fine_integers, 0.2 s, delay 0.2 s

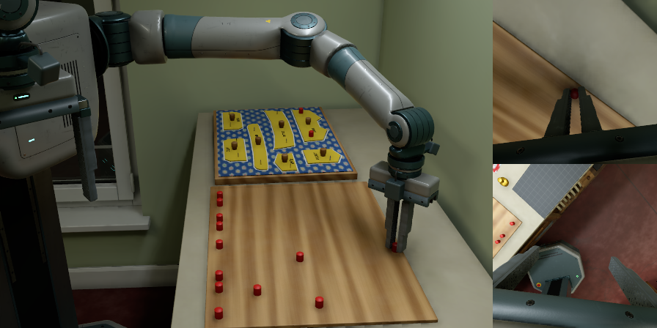R 432 -303 331, 0 0 -100, -38 -93 0, 128. L 743 302 27, 0 0 -100, 98 -20 0, 14. Base. Camera 982 -707 677, -46 78 -42, 86 50 -2
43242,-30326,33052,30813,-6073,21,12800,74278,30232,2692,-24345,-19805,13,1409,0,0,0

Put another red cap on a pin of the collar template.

43265,-30327,33035,30809,-6075,14,12800,74018,30527,4985,-24337,-19811,3,0,-7,-5,-3
